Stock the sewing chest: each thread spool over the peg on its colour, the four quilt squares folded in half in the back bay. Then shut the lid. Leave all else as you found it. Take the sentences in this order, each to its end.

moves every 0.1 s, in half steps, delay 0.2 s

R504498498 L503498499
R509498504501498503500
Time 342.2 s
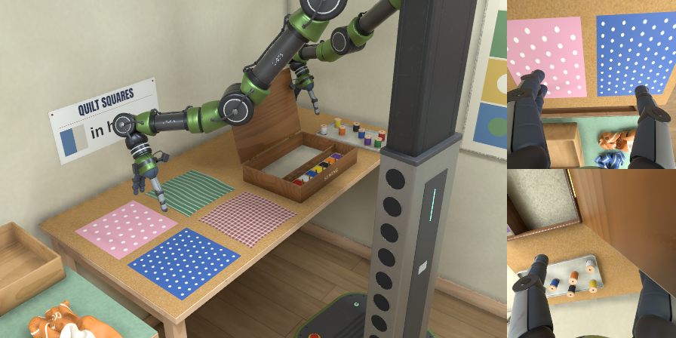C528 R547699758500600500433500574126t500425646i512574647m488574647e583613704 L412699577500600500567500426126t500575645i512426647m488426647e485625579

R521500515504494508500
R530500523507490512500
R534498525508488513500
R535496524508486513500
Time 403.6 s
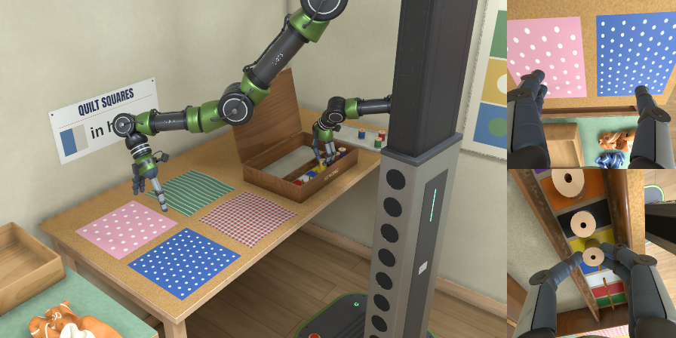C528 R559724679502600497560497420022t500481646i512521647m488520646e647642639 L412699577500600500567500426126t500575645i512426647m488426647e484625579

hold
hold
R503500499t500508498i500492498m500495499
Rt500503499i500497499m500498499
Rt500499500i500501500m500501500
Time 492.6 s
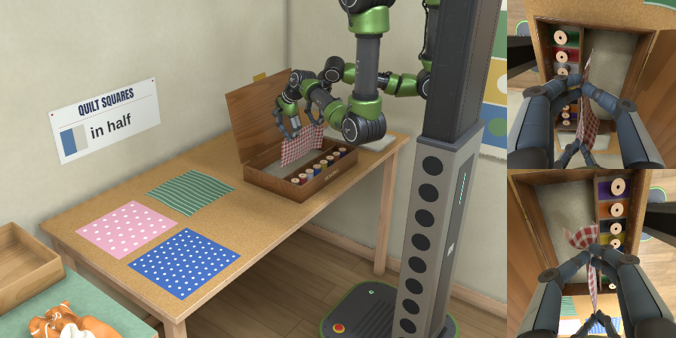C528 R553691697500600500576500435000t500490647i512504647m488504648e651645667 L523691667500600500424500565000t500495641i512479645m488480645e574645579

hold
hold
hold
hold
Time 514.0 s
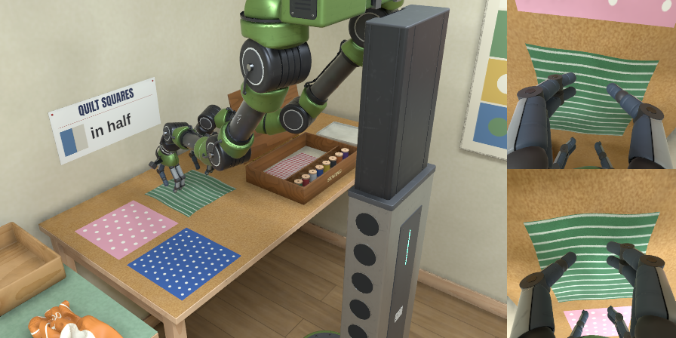C528 R442724670502600499576498435044t500469646i512530647m488530647e531652621 L416724639502600498424503564044t500531645i512470647m488470647e477651559

hold
R503504500 L501504499
R504510501 L501510499
R507518504 L501518499
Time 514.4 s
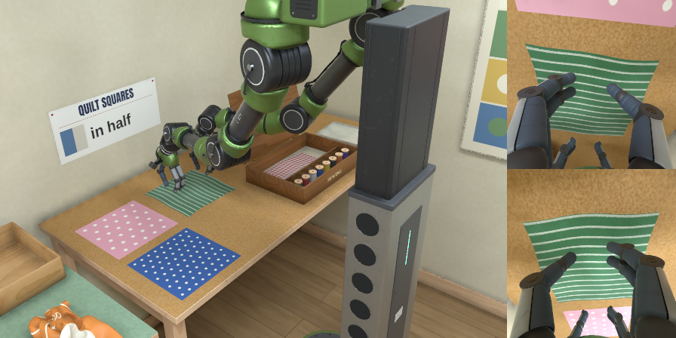C528 R442724670502600499576498435044t500469646i512530647m488530647e531652621 L416725639502600498424503564044t500531645i512470647m488470647e477651559

R509524505 L499524499
R509528505500500500500 L499528499
R507530504 L500530497
R506530502 L501530499
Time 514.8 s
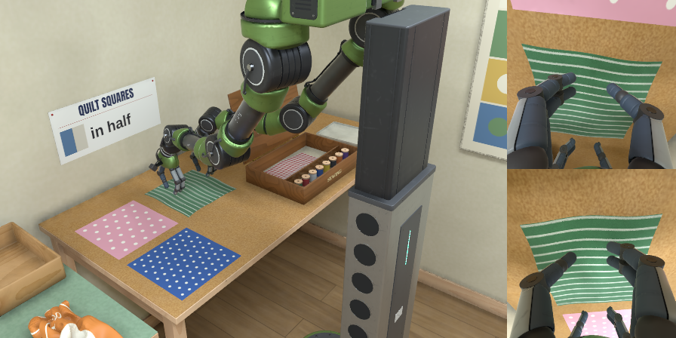C528 R443727671502600499576498435044t500469646i512530647m488530647e531651621 L416727639502600498424503565044t500531645i512470647m488470647e476650559

R504530501 L501530499
R503530500500500500500 L501530499
R504530498 L501530499
R504528498 L503526497
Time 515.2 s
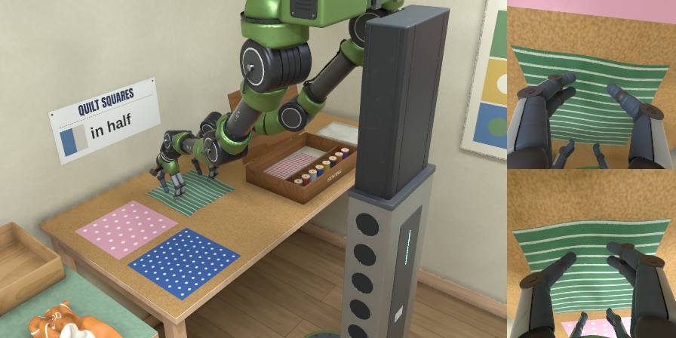C528 R444732672502600498576497435044t500469646i512530647m488530647e530650622 L416732639502600498424503564044t500531645i512470647m488470647e475648561

R503522497 L503518497
L503512497
Rt500499500
Ri500500499
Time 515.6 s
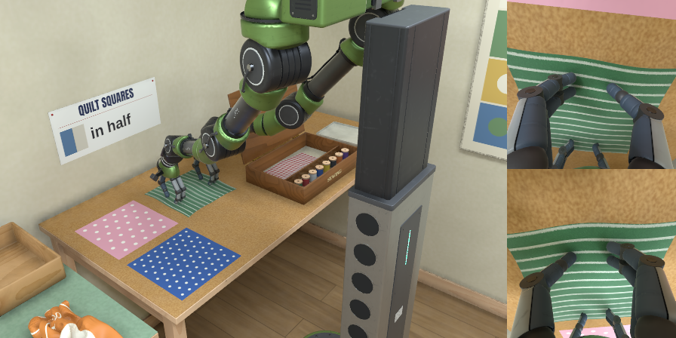C528 R444737672502600498576497435043t500469646i512530647m488530647e528648623 L416737640502600498424503564044t500531645i512470647m488470647e474646564

R503504497t500498500i500501499
Lt500502501
hold
R504504496t500504501i500496501m500495500 L505504494t500496501i500506500m500505500
R508504494 L508504491
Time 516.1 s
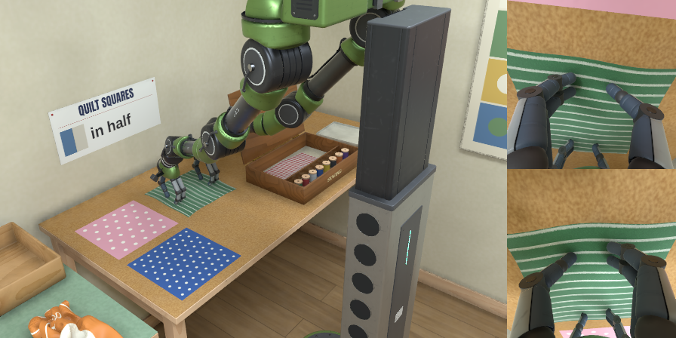C528 R444737672502600499576498435044t500469645i512530646m488530647e527648624 L416737640501600499424502564044t500530645i512469647m488470647e473645564

R509504492t500504500i500495500m500495500 L511504491t500495500i500506500m500505500
R513504488t500506500i500494500m500495500 L513506488t500499500i500506500m500505500
R515504486i500494500m500495500 L515506486i500506500m500505500
R515504486i500494500m500495500 L516506485i500506500m500505500
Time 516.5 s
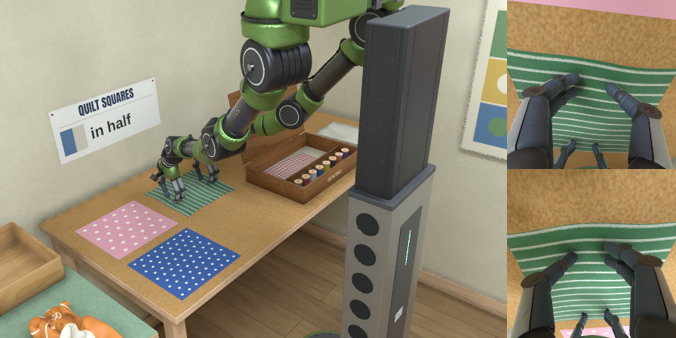C528 R444737672501600499576499435038t500470646i512526647m488525647e528649623 L416737640501600499423501564038t500530646i512475647m488475647e474646563

R515506489t500506500i500494500m500495500 L516506485t500498500i500506500m500505500
R515506489t500506500i500494500m500495500 L515506486t500498499i500506500m500505500
R515506489t500507499i500494500m500495500 L515506486t500498499i500506500m500505500
R515506489t500508499i500494500m500494500 L513506488t500498500i500506500m500505500
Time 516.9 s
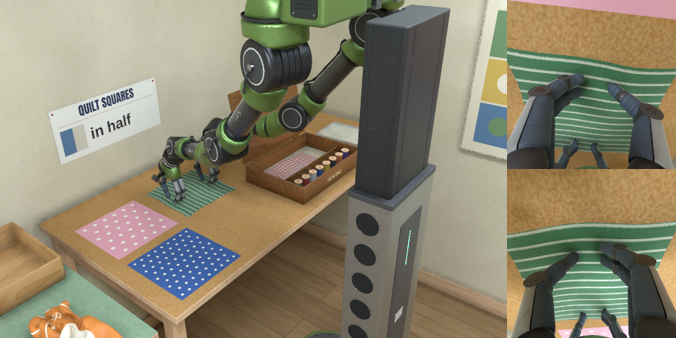C528 R445737670501600499576499435029t500473646i512519647m488519647e530651622 L417737639501600499424501564035t500533646i512482647m488480647e475648561

R515506489i500494500m500494500 L513506488t500499500i500506500m500505500
R515506489t500507500i500494500m500494500 L513506488t500499500i500506500m500505500
R515506489i500494500m500494500 L513506488i500506500m500505500
R515506489t500507499i500494499m500494499 L513506488t500499500i500506500m500505500
